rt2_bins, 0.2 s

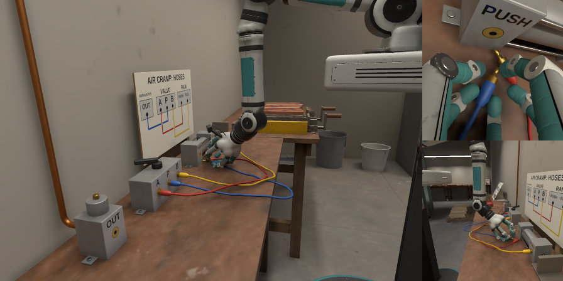R 592 81 26, 73 -7 -68, -31 -92 -23, 35, tips 0 -27 147, 25 -8 147, 15 21 147, -12 21 146, -22 -9 146. Base. Camera -12 891 380, 58 -77 -27, -80 -60 -4

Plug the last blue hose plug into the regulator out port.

0 128 128 126 128 128 128 255 128 142 120 109 134 115 117 112 115 139 112 116 146 134 116 128 128 128
